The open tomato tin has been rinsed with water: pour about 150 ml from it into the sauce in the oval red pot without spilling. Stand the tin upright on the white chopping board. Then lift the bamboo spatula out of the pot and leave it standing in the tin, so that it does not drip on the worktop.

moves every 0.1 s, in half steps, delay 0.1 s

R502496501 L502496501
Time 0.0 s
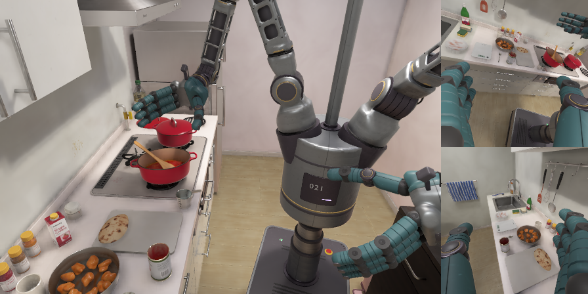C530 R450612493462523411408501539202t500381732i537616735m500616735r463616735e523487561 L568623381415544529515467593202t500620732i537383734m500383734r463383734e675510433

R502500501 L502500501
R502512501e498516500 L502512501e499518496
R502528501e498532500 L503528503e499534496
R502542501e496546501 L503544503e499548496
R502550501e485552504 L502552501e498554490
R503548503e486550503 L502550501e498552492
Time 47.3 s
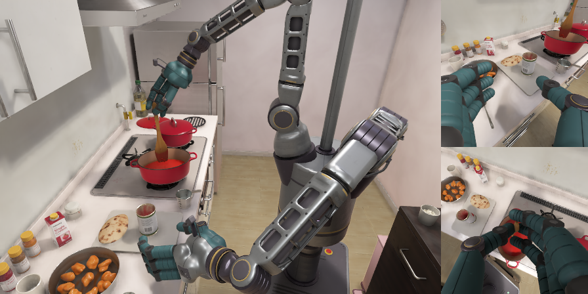C530 R426629560444580479466501594000t500487730i537500731m500516735r463499731e570508550 L454682419431533564568500573105t500568732i537435734m500435734r463435735e593595418

R503490497
R505490497
R503488497
R503488497
R503488497
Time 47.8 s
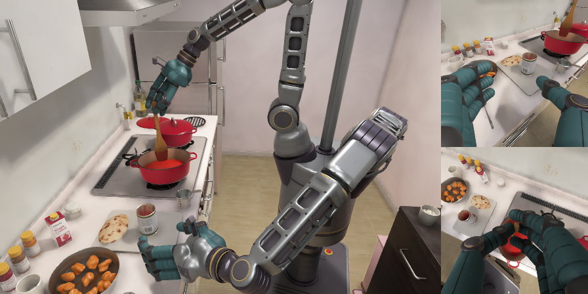C530 R426628559444580479466501594000t500487730i537500731m500516735r463499731e571508549 L454682419431533564568500573105t500568732i537435734m500435734r463435735e593595418

R503490495
R503488495
hold
hold
Rt500509496m500482492
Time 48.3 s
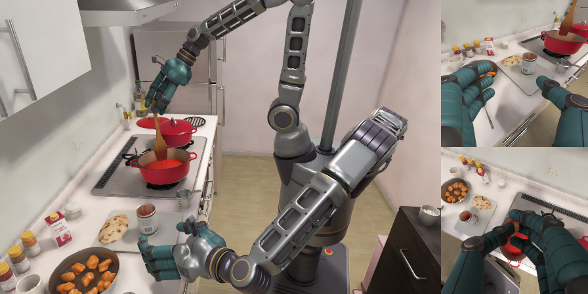C530 R425626558444580479466501594000t500487730i537500731m500516735r463499731e572508549 L454682419431533564568500573105t500568732i537435734m500435734r463435735e593595418

hold
hold
hold
R503488497
R503478487
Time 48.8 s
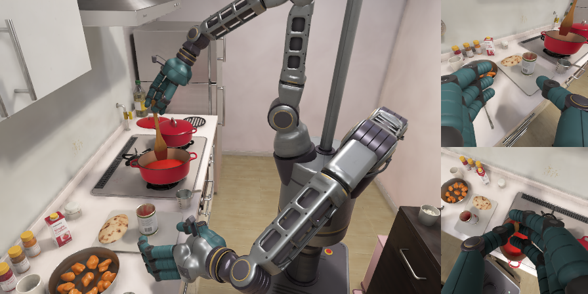C530 R425626558444580479466501594000t500487730i537500731m500516735r463499731e572508549 L454682419431533564568500573105t500568732i537435734m500435734r463435735e593595418

R503470462500504500500
R503470437500506500500
R503478408500510500500e519502444
R503486390500512500500e518504433
R502496380500512500500e515508428
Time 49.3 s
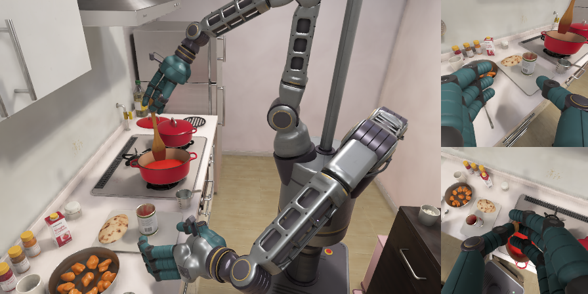C530 R425621546444580481470501595000t500487730i537500731m500516735r463499731e576508541 L454682419431534564568500573105t500568732i537435734m500435734r463435735e593595418

R502500378499512502500e513510429
R504506379499512502500
R504506379498512500500
R504508377496510501500
R502508378496510501500
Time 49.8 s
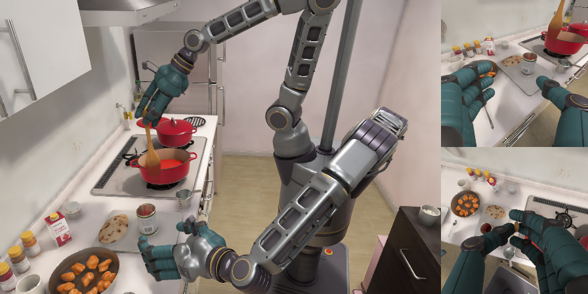C530 R425622516442581490483500599000t500487730i537500731m500516735r463499731e580512519 L454682419431534564568500574105t500568732i537435734m500435734r463435735e593595418

R502512380496510501500
R503510384497510503500t500508497m500481492
R504508396497508503500e506538412
R504504412496506501500e504536429
R503500439
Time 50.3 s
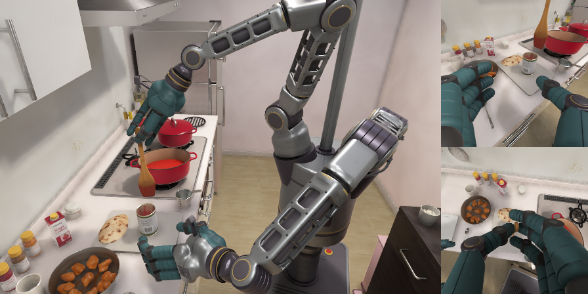C530 R425626487441580497494500600000t500487730i537500731m500516735r463499731e583521494 L454682419431534564568500574105t500568732i537435734m500435734r463435735e593595418

R501498465
R501494487
hold
R504494501
hold
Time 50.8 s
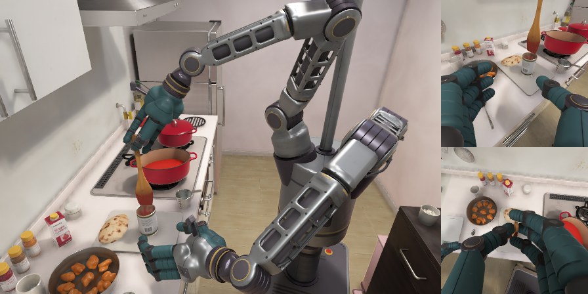C530 R424627478441581497495501600000t500487731i537500731m500516735r463499731e583524488 L454682419431534564568500573105t500568732i537435734m500435734r463435735e593595418

hold
hold
hold
R503492503
hold
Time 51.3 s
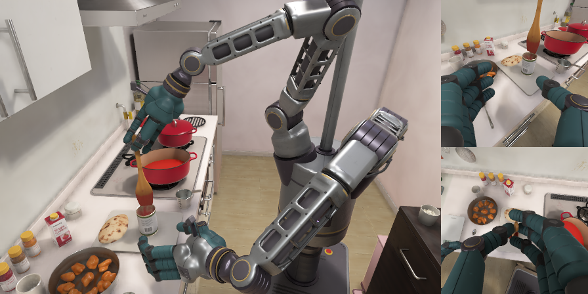C530 R425627477441580496495501600000t500487731i537500731m500516735r463499731e583524489 L454682419431533564568500573105t500568732i537435734m500435734r463435735e593595418

hold
hold
R502504501
R500516502
R500536500m500480491
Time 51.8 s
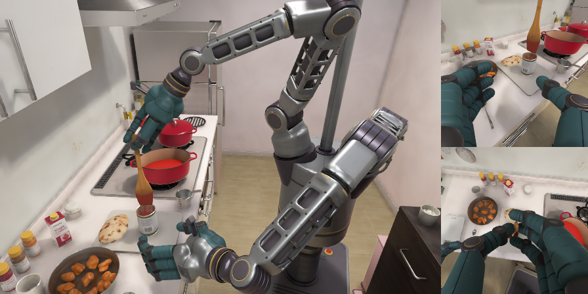C530 R424627477441580496495501600000t500487731i537500731m500516735r463499731e583524489 L454682419431533564568500573105t500568732i537435734m500435734r463435735e593595418

R498552500
R501560512494502501500
R503562526488502501500
R507558537482500503500
R507554544480500501500
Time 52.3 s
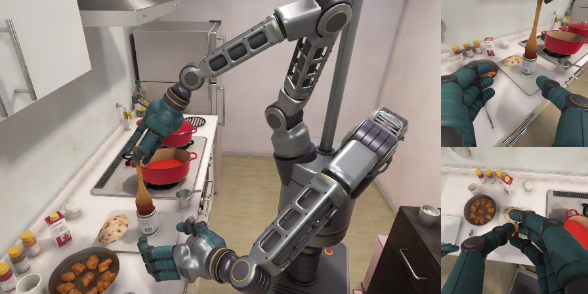C530 R423640479440580494496504600000t500487731i537500731m500515735r463499731e576521492 L454682419431533564568500573105t500568732i537435734m500435734r463435735e593595418

R507550542480500501500
R506546538482500501500
R506540531484500500500
R507534527487502499500
R506530523489502499500
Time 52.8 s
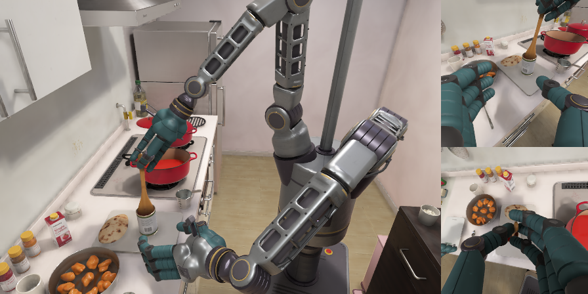C530 R424655488439577480496521598000t500487731i537500731m500515735r463499731e553510532 L454682419431534564568500573105t500568732i537435734m500435734r463435735e593595418

R504526517494502500500
R505522513496500501500
R504512509
hold
R503496505
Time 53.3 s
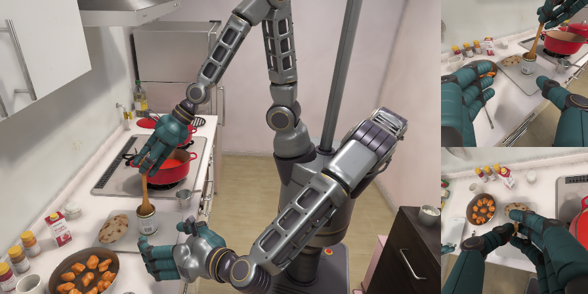C530 R424661490439576477496526597000t500487731i537500731m500515735r463499731e544510544 L454682419431534564568500573105t500568732i537435734m500435734r463435735e593595418

hold
R503496503
hold
hold
R505496503
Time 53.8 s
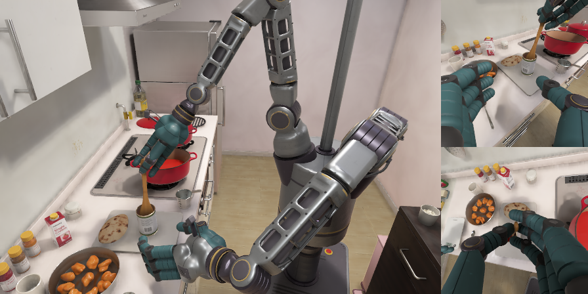C530 R424661491439576478496525597000t500487731i537500731m500515735r463499731e544510543 L454682419431533564568500573105t500568732i537435734m500435734r463435735e593595418

R505498503
hold
hold
hold
Rt500506498m500486494
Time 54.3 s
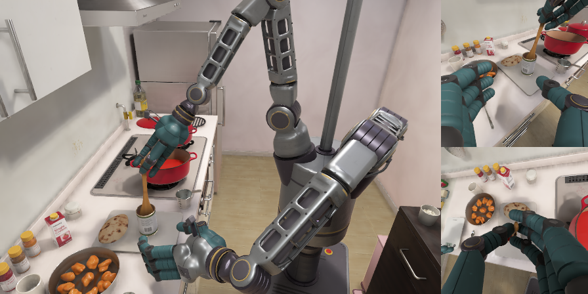C530 R424661491439576478496525597000t500487731i537500731m500515735r463499731e544510543 L454682419431533564568500573105t500568732i537435734m500435734r463435735e593595418

R503498503t500502499m500496498
Rt500499500i500501500m500501500r500501500
Rt500499500i500502500m500501500r500502500
R505498503t500498500i500503500m500501500r500503500
Rt500497499i500503500m500502499r500503500
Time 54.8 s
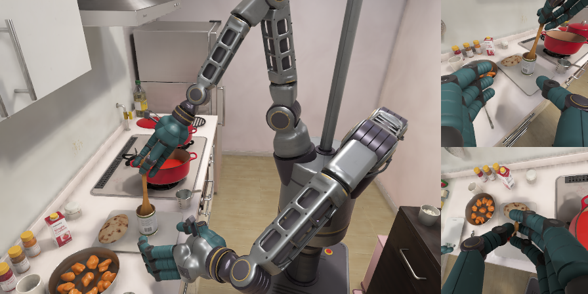C530 R424662491439576478496525597004t500485731i537501731m500518735r463500731e543510544 L454682419431534564568500573105t500568732i537435734m500435734r463435735e593595418

R505498503t500493500i500510501m500506499r500510501
Rt500487501i500519503m500510500r500520503
Rt500483501i500523503m500514500r500523503
Rt500481501i500524502m500516500r500523502
Rt500481500i500522501m500517500r500522501
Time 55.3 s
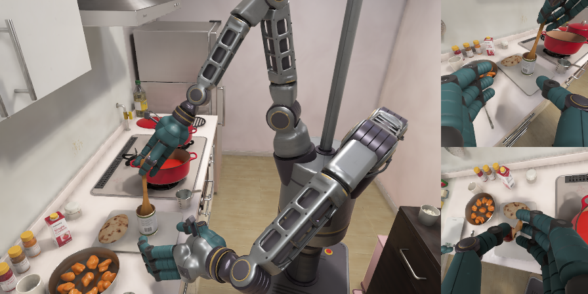C530 R424662491439576478496525597026t500473731i537519733m500528735r463519733e543511544 L454682419431533564568500573105t500568732i537435734m500435734r463435735e593595418

Rt500481500i500520501m500518500r500521501
R506488507t500481500i500519501m500518500r500520501
R509476510t500481500i500518500m500518500r500519500
R514456515t500481500i500518500m500517500r500518500
R518436520t500481500i500518500m500517500r500518500
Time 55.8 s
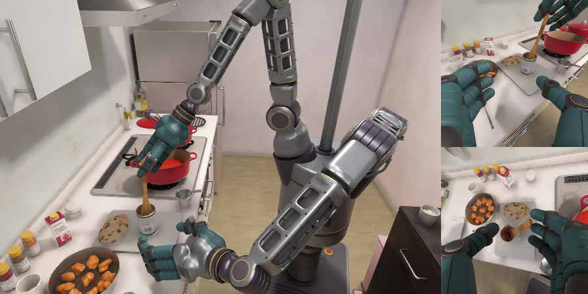C530 R425661492439576478496525597082t500445732i537552735m500556735r463552735e545510544 L454682419431533564568500573105t500568732i537435734m500435734r463435735e593595418

R518416529t500484500i500516500m500514500r500515500
R515406535500500500500t500491500m500508500r500510500
R513410534m500502500
R507424529
R503444520
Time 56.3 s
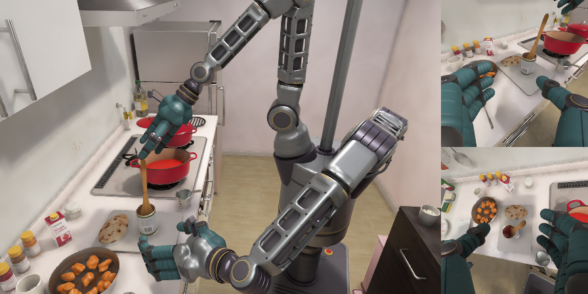C530 R428642498439576477496526596120t500425732i537572735m500574735r463572735e568508540 L454682419431533565568500573105t500568732i537435734m500435734r463435735e593596418

R501464512
R502482508
hold
hold
hold
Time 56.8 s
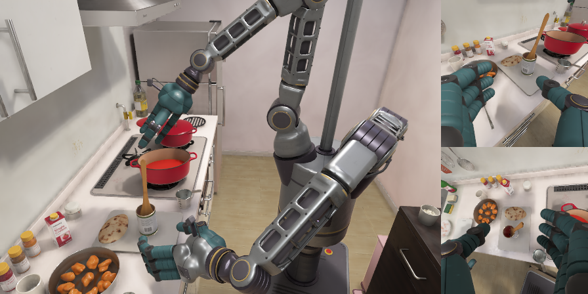C530 R428634501440576477496526597120t500425732i537573735m500573735r463573735e576509536 L454682419431533564568500573105t500568732i537435734m500435734r463435735e593595418

hold
hold
R502496501
R502496500
hold
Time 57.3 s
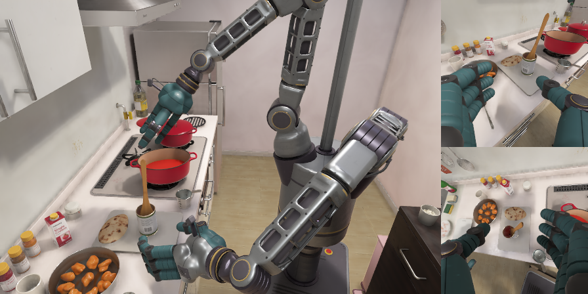C530 R428634501439576477496526597120t500425732i537573735m500573735r463573735e576509536 L454682419431533564568500573105t500568732i537435734m500435734r463435735e593595418

hold
hold
hold
hold
hold
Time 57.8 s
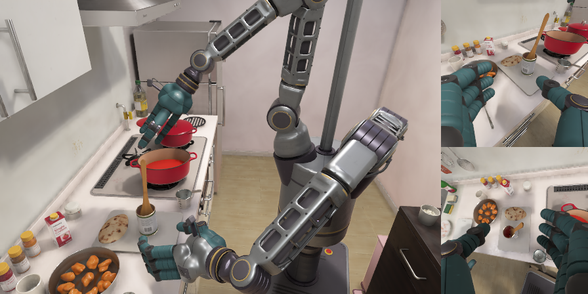C530 R428634500439576477496526597120t500425732i537573735m500573735r463573735e576509536 L454682419431533564568500573105t500568732i537435734m500435734r463435735e593595418

hold
hold
hold
hold
hold
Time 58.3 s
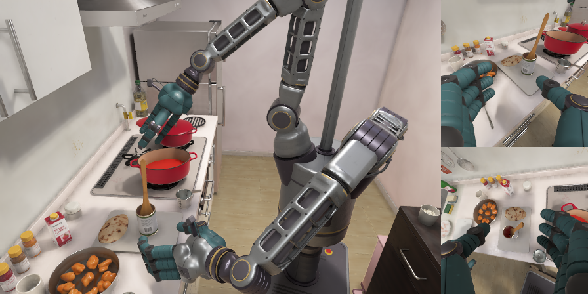C530 R428634500439576477496526597120t500425732i537573735m500573735r463573735e576509536 L454682419431533564568500573105t500568732i537435734m500435734r463435735e593595418

hold
hold
hold
hold
hold
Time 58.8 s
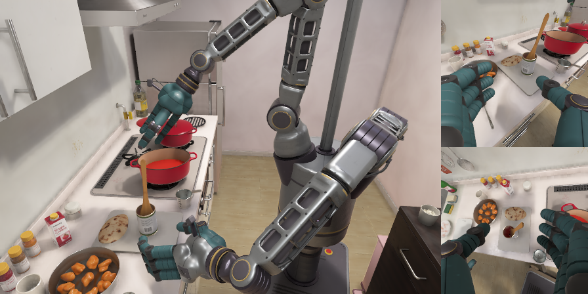C530 R428634500439576477496526597120t500425732i537573735m500573735r463573735e576509536 L454682419431533564568500573105t500568732i537435734m500435734r463435735e593595418

done
